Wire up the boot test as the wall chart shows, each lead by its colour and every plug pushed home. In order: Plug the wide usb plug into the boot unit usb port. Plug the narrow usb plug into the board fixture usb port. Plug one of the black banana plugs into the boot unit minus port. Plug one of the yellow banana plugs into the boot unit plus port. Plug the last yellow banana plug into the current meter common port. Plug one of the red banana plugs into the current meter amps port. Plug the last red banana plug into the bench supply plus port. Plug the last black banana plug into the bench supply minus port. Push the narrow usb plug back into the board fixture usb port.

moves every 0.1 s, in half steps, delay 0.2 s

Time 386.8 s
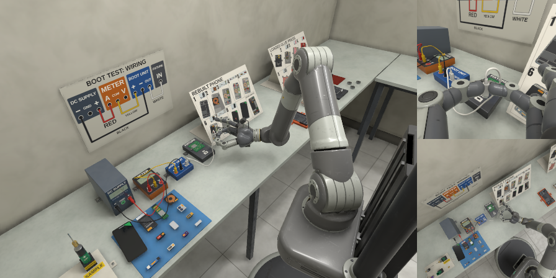C540 R493695489404514526526497597004t500485659i530595676m500513660r470595676e571590446

R468512496498538502500
R466514497498538500500
R464518497500536500500
R466528497500532500500
R476534499500522500500
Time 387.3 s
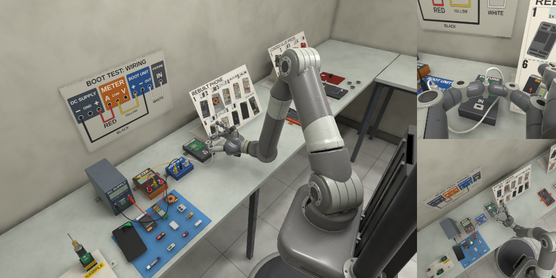C540 R485698489419514557558500582004t500485659i530595676m500513660r470595676e558592445

R490532500500510500500
R498526500
R498516500
R498508500t500519486m500474483
hold
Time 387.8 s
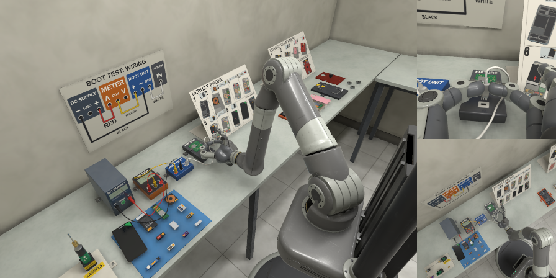C540 R482706489428515567568500573004t500485659i530595676m500513660r470595676e550600448

hold
hold
R500502500
R502506498500496500500
R503508496500494502500
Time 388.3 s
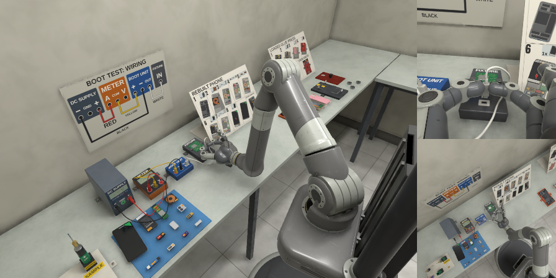C540 R481707489428515567568500573004t500485659i530595676m500513660r470595676e550600448

R505506497500496502500
R503506496500496502500
R503506496500496502500
hold
R500500500500498500500
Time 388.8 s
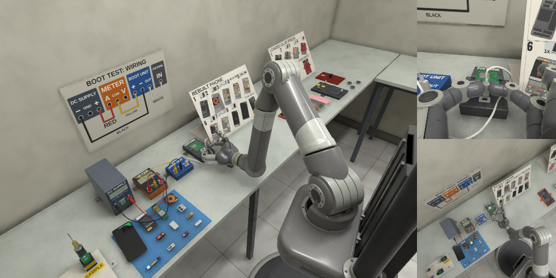C540 R482709488425514564565501576004t500485659i530595676m500513660r470595676e551602450

hold
R500500500
hold
R498502500500502500500
R498502500500504500500
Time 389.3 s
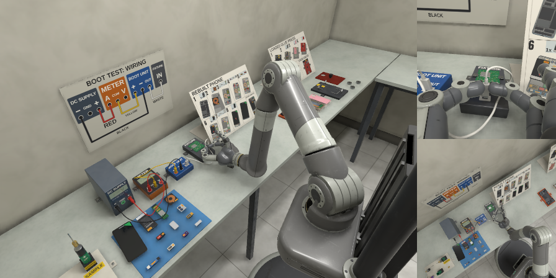C540 R482709488424514563564501577004t500485659i530595676m500513660r470595676e551602450

R498502500
R496504499500502500500
R496504501
R497504504
R497504504
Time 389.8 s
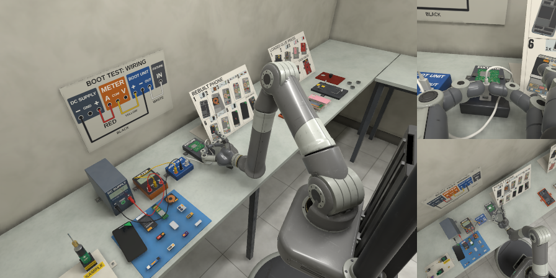C540 R482710488426514565566501575004t500485659i530595676m500513660r470595676e550603451

R497506504
hold
R498506502
hold
R500508500
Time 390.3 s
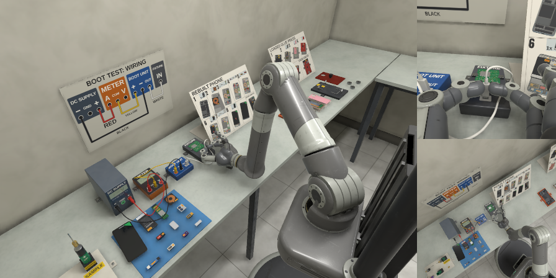C540 R481710489426514565566501575004t500485659i530595676m500513660r470595676e549604451

hold
hold
hold
hold
R500506498
hold
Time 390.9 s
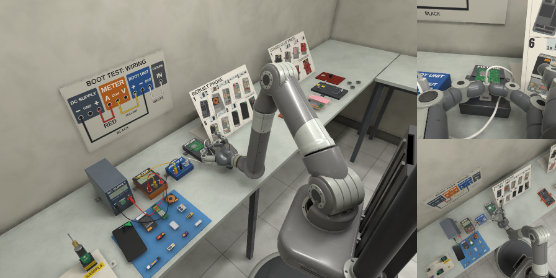C540 R481711489426514565566501575004t500485659i530595676m500513660r470595676e549604451

R500508498
R502510498
hold
hold
R500512498
